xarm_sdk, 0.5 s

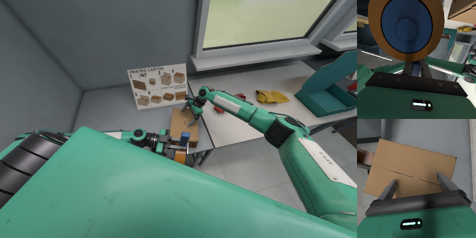R 545 135 930, -35 40 -85, 75 66 0, 110. L 322 76 1037, 25 -96 -10, 97 25 3, 22. Base. Camera 119 27 1565, 52 20 -83, 36 -93 0
right.set_servo_cartesian([545.2, 135.4, 929.6, -180.0, -32.2, 131.3])
right.set_gripper_position(848)
left.set_servo_cartesian([322.0, 76.0, 1037.5, 164.8, 83.9, 89.3])
left.set_gripper_position(169)
base.move(0.0, 0.0, 0.0)

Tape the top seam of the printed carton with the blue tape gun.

right.set_servo_cartesian([544.9, 135.2, 922.6, -180.6, -32.0, 131.5])
right.set_gripper_position(850)
left.set_servo_cartesian([348.1, 78.7, 1040.2, 94.6, 87.3, 20.6])
left.set_gripper_position(2)
